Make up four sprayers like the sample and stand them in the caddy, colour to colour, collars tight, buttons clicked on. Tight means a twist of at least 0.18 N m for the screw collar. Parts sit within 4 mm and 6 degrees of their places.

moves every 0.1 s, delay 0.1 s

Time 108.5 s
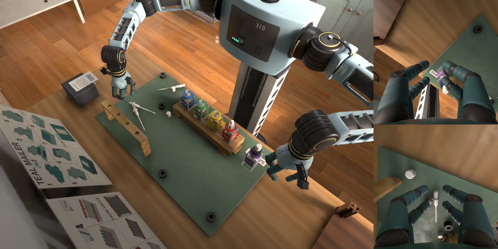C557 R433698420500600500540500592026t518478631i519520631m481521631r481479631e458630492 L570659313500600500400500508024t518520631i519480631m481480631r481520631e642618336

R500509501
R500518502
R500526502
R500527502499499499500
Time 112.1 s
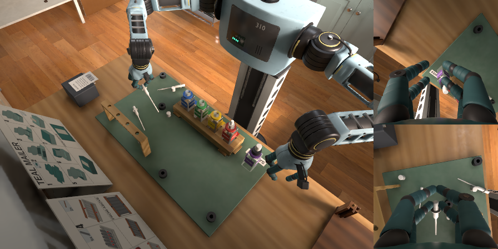C557 R457673419482592534588499548000t518495630i519508630m481512632r481488631e456621477 L570659313500600500400500508024t518520631i519480631m481480631r481520631e642618336

R550459497528545508500e514439435
R549460497529546505500e522439439
R549460497529546502500e527445446
R550461497528545499500e529453455
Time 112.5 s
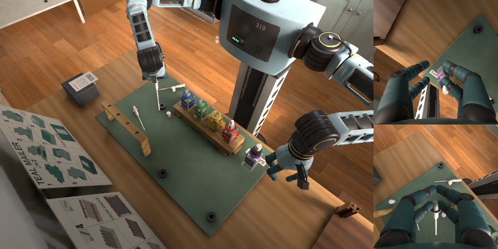C557 R474661419500577564600499501000t518495630i519508630m481512632r481488631e461602458 L570659313500600500400500508024t518520631i519480631m481480631r481520631e642618336

R552462497527544496500e527462466
R555462497526544493500e521472478
R557463498523541490500e512483490
R559465498520538488500e504490501
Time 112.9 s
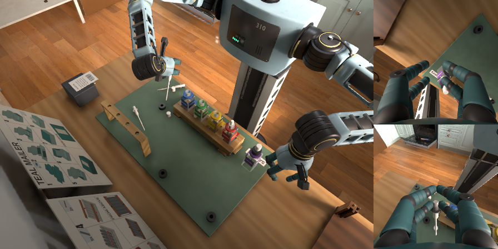C557 R491649418537555575590500456000t518495630i519508630m481512632r481488631e468592450 L570659313500600500400500508024t518520631i519480631m481480631r481520631e642618336

R554471499516532489500
R546480499512524490500
R532489500508516493500
R519495500
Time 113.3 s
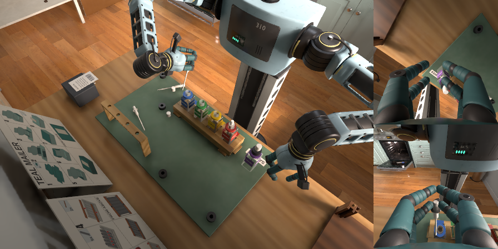C557 R507641418562540567574500432000t518495630i519508630m481512632r481488631e468590451 L570659313500600500400500508024t518520631i519480631m481480631r481520631e642618336

R509499500502505498500
R503500501
hold
hold
